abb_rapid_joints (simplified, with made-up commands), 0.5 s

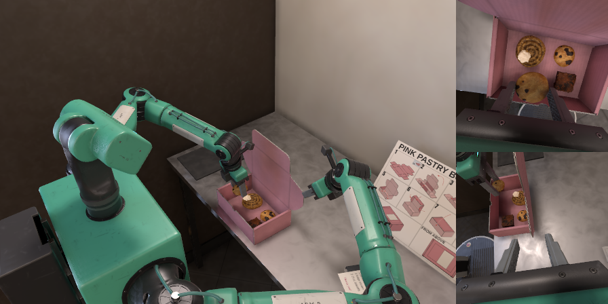R joints 82 32 -81 89 107 -62 -39, 646 -19 240, 0 64 -77, 100 0 0, 45. L joints 89 52 -102 117 74 -76 66, 534 234 127, 16 1 -99, -3 -100 -2, 56. Torso joints 659. Base. Camera -17 -638 1083, 41 68 -61, 83 -55 -7
T_ROB_R: MoveAbsJ [81.9,32.1,-80.5,88.6,106.8,-62.3,-39.1], v10, fine, tool0;
T_ROB_R: g_MoveTo 44.9;
T_ROB_L: MoveAbsJ [89.0,52.2,-102.3,117.5,74.2,-75.6,66.4], v10, fine, tool0;
T_ROB_L: g_MoveTo 55.6;
Set_torso [658.7];
Set_base [0.0,0.0,0.0];

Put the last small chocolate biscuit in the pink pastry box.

T_ROB_R: MoveAbsJ [82.0,32.1,-80.5,88.7,106.8,-62.4,-39.0], v10, fine, tool0;
T_ROB_L: MoveAbsJ [81.1,47.1,-105.3,111.9,68.5,-69.8,68.1], v200, fine, tool0;
T_ROB_L: g_MoveTo 52.9;
Set_torso [656.8];
